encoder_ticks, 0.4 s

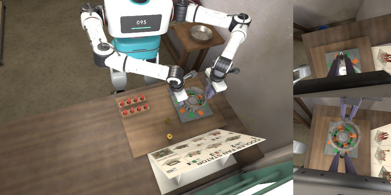R joints 95 -5 -94 62 -73 71 -30, 484 161 113, -4 34 -94, 100 8 -1, 20. L joints 103 55 -102 99 -89 93 138, 468 330 109, -2 15 -99, 100 8 -1, 20. Torso joints 307. Base. Camera 893 -166 900, -49 17 -85, 20 98 8
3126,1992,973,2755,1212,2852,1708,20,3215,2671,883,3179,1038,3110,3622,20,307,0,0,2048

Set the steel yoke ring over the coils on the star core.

3129,2000,973,2766,1210,2851,1714,0,3216,2666,884,3173,1039,3114,3621,0,307,0,0,2058
